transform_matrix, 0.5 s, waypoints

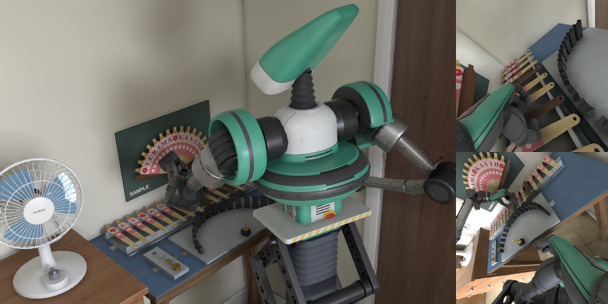R 181 -85 108, -17 96 -23, 85 2 -53, 96, tips 15 -12 123, 21 106 124, 4 106 125, -13 107 122, -28 104 102. L 553 119 34, -2 -1 -100, -31 95 0, 18, tips 17 -24 106, 17 -70 108, 7 -43 74, -10 -40 66, -22 -39 59. Base. Camera -1054 721 1015, 82 -38 -42, -44 -90 -6
right matrix: 0.499 0.851 -0.167 0.181 0.285 0.021 0.958 -0.085 0.819 -0.525 -0.232 0.108; gripper: 0.096; thumb: 0.015 -0.012 0.123; index: 0.021 0.106 0.124; middle: 0.004 0.106 0.125; ring: -0.013 0.107 0.122; little: -0.028 0.104 0.102
left matrix: -0.950 -0.310 -0.025 0.553 -0.310 0.951 -0.011 0.119 0.027 -0.003 -1.000 0.034; gripper: 0.018; thumb: 0.017 -0.024 0.106; index: 0.017 -0.070 0.108; middle: 0.007 -0.043 0.074; ring: -0.010 -0.040 0.066; little: -0.022 -0.039 0.059
base: 0.000 0.000 0.000

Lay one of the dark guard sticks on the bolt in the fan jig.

right matrix: 0.498 0.851 -0.169 0.180 0.287 0.022 0.958 -0.085 0.818 -0.525 -0.234 0.108
left matrix: -0.955 -0.297 -0.018 0.555 -0.297 0.955 -0.008 0.119 0.019 -0.002 -1.000 0.020; thumb: 0.016 -0.024 0.107; ring: -0.010 -0.040 0.065
